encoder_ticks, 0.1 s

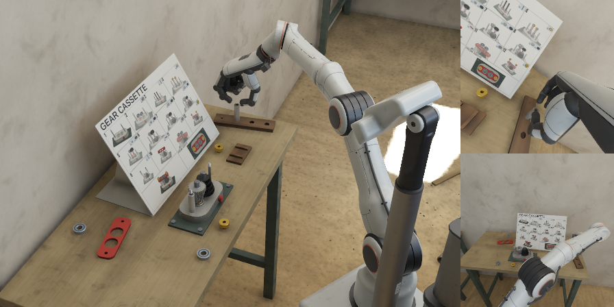R joints 14 39 55 12 75 -76, 805 -58 77, -2 7 -100, 84 54 3, 12, tips 24 43 154, 25 90 157, 9 62 106, -14 57 94, -30 55 85. Torso joints 325. Base. Camera -624 947 1246, 65 -44 -62, -57 -82 -1
2211,2497,2669,2185,2904,1188,12,24,43,154,25,90,157,9,62,106,-14,57,94,-30,55,85,325,0,0,2048

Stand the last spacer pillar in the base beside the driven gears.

2212,2499,2671,2188,2900,1186,12,24,43,154,25,90,156,9,62,106,-14,57,93,-30,55,85,325,0,0,2048
